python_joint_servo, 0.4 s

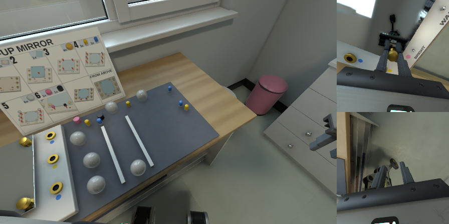R joints 98 94 -104 126 85 -85 55, 301 -385 155, 0 0 -100, -38 -92 0, 36. L joints 60 137 -114 121 -92 41 118, 39 521 66, 0 0 -100, -68 -74 0, 25. Torso joints 403. Base. Head 5 52. Camera 115 6 509, 61 5 -79, 8 -100 0
right.servo_j([1.705, 1.648, -1.824, 2.206, 1.489, -1.479, 0.954])
right.gripper.move(0.036)
left.servo_j([1.045, 2.387, -1.981, 2.111, -1.609, 0.720, 2.053])
left.gripper.move(0.025)
torso.move(0.403)
base.move(0.000, 0.000, 0.000)
head.move(0.079, 0.907)

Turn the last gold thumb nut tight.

right.servo_j([1.704, 1.647, -1.824, 2.206, 1.489, -1.478, 0.955])
left.servo_j([1.026, 2.379, -1.977, 2.110, -1.607, 0.704, 1.105])
left.gripper.move(0.000)
